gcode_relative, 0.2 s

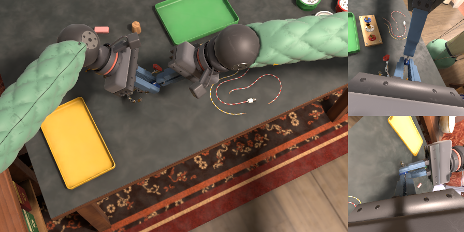R 776 145 143, 29 65 -71, 33 63 71, 4. L 785 167 112, -29 -65 -71, -91 41 0, 12. Camera 337 276 964, 38 -14 -91, -33 -94 0

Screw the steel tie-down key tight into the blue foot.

T1 G91 G1 X-0.1 Y-0.8 Z0.3 A4.7 B15.8 C-16.0 S0.0
T2 G91 G1 X0.0 Y0.0 Z0.0 A0.0 B0.0 C0.0 S0.4
